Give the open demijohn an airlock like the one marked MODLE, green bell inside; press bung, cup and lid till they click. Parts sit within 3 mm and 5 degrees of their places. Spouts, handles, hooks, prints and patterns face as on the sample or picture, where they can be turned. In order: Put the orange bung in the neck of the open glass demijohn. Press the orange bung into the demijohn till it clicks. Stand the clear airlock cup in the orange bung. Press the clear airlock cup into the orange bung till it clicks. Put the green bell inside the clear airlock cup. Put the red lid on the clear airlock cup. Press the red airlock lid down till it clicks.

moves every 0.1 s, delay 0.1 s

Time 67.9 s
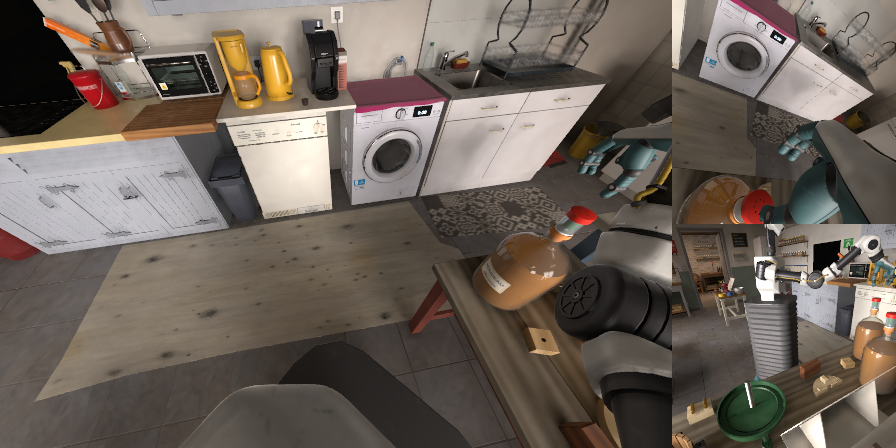C549 R633577344500600500522500598062t515509625i524585625m506586625r490540566l479539559e581568273

hold
hold
hold
hold
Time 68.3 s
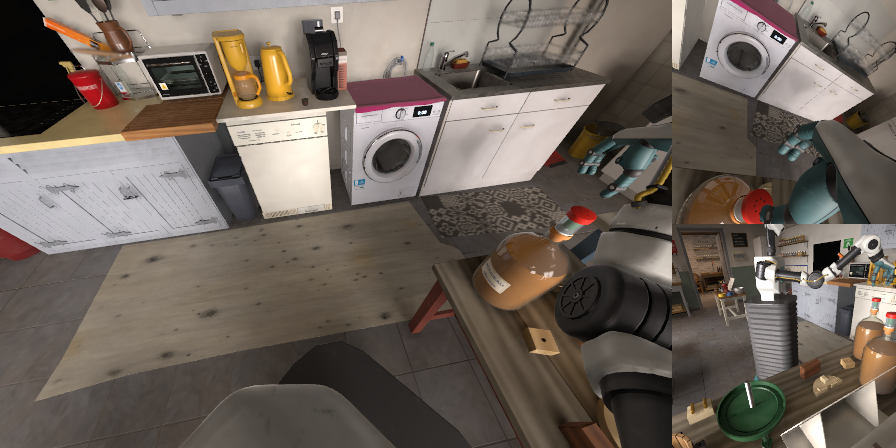C549 R633577344500600500522500598062t515509625i524585625m506586625r490540566l479539559e581568273

hold
hold
hold
hold
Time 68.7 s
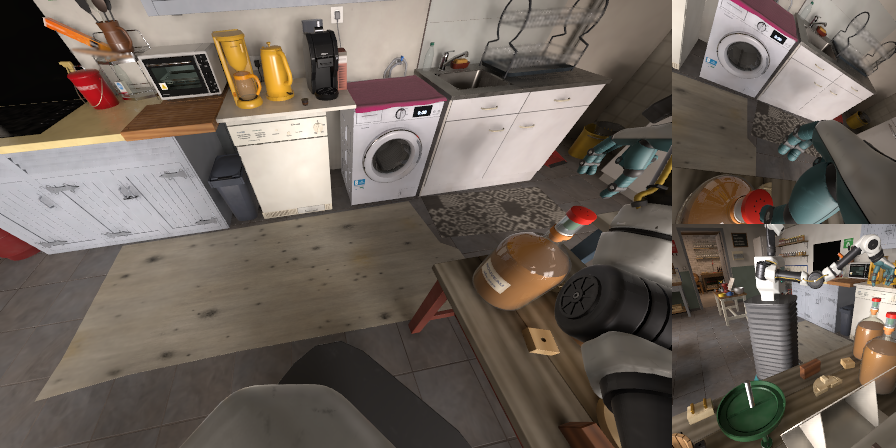C549 R633577344500600500522500598062t515509625i524585625m506586625r490540566l479539559e581568273

done
